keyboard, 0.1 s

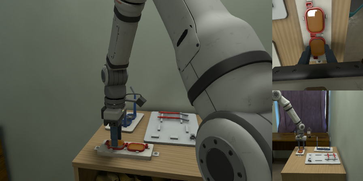R -68 368 687, 0 100 0, -19 0 -98, 36. Base. Camera 1310, 0 27 96, 100 0 0

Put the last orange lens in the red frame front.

> f2 w1 x5
